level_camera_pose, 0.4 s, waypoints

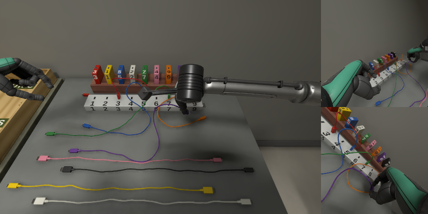R 79 400 335, 18 98 -1, 0 1 100, 4, tips 15 34 124, 15 61 125, 7 45 63, -10 43 56, -22 42 51. L -309 281 296, 58 81 3, -31 26 -91, 12, tips 15 -28 124, 15 -66 125, 6 -44 75, -10 -40 66, -21 -39 60. Base. Head 0 44. Camera 520, 0 76 65, 100 0 0
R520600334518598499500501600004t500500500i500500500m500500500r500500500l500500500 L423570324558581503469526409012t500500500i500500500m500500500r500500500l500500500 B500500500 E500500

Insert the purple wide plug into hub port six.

R501601349488599498500502600000t502518493i503481492 Lm500500499r500500499
